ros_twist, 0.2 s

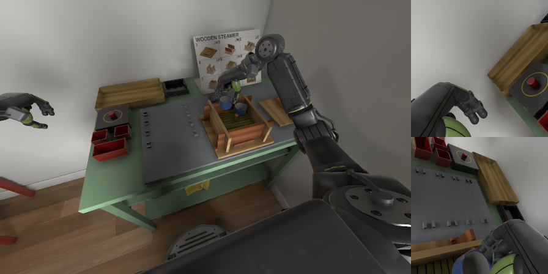R 528 -263 169, 0 0 -100, 70 71 0, 30, tips 15 15 124, 15 77 126, 6 45 63, -10 43 56, -22 42 51. L 592 359 193, 32 8 -94, -93 19 -30, 32, tips 15 -23 125, 24 -71 125, 6 -70 125, -10 -40 66, -22 -39 60. Base. Head -19 51. Camera 95 -25 519, 60 -21 -77, -33 -94 0

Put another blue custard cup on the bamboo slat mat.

right_twist: {linear: {x: 0.005, y: 0.002, z: -0.005}, angular: {x: 0.00, y: 0.00, z: 0.00}}
right_gripper: {position: 0.015}
right_thumb: {thumb_x: 0.000, thumb_y: 0.000, thumb_z: 0.000}
right_index: {index_x: 0.000, index_y: 0.000, index_z: 0.000}
right_middle: {middle_x: 0.000, middle_y: 0.000, middle_z: 0.000}
right_ring: {ring_x: 0.000, ring_y: 0.000, ring_z: 0.000}
right_little: {little_x: 0.000, little_y: 0.000, little_z: 0.000}
left_twist: {linear: {x: 0.000, y: 0.000, z: 0.000}, angular: {x: 0.00, y: 0.00, z: 0.00}}
left_gripper: {position: 0.032}
left_thumb: {thumb_x: 0.000, thumb_y: 0.000, thumb_z: 0.000}
left_index: {index_x: 0.000, index_y: 0.000, index_z: 0.000}
left_middle: {middle_x: 0.000, middle_y: 0.000, middle_z: 0.000}
left_ring: {ring_x: 0.000, ring_y: 0.000, ring_z: 0.000}
left_little: {little_x: 0.000, little_y: 0.000, little_z: 0.000}
cmd_vel: {linear: {x: 0.000, y: 0.000}, angular: {z: 0.00}}
head: {pan: 0.00, tilt: 0.00}
